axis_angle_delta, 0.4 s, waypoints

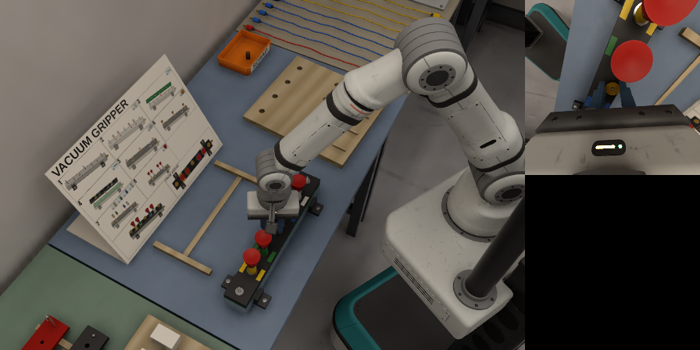R 291 420 79, 0 0 -100, 52 85 0, 25. Base. Camera -238 788 1177, 49 -32 -81, -54 -84 0

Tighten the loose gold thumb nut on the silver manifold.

position: 0.0 -0.1 0.0; rotation: 0.00 0.00 -1.00 52.7; gripper: 2.1
base: 0.0 0.0 0.0
